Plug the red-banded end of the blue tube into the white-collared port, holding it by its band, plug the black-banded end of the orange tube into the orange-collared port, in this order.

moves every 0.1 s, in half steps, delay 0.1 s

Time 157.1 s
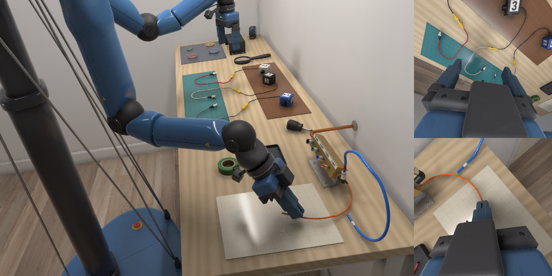C532 R532645391551582474455500411002e431599443 L506606583500600500549500413094e433573559

R468470517500532500500
R469478519500534502500
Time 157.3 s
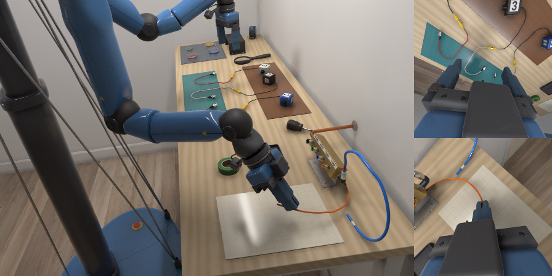C532 R529641393548582469445500416002e428599445 L505606583500600500549500413094e433573559

R471482521500534502500
R469486521500534500500
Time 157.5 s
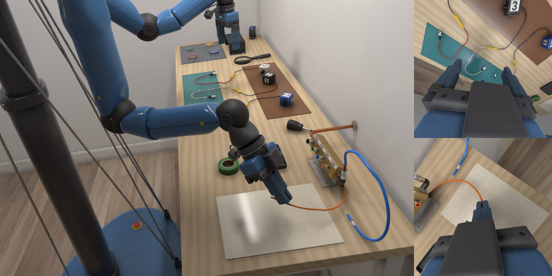C532 R525638395543582463435500424002e426599446 L505606583500600500549500413094e433573559

R467488524500534500500
R466490526500534500500
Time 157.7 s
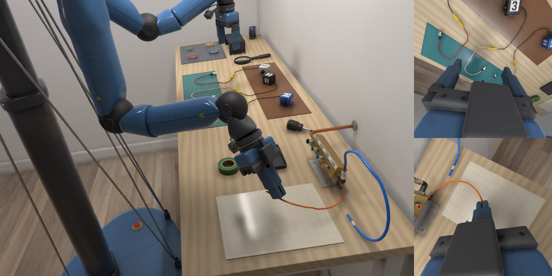C532 R522636397538582457425500433002e424599446 L505606583500600500549500413094e433573559

R466492528500536500500
R468494528500536500500
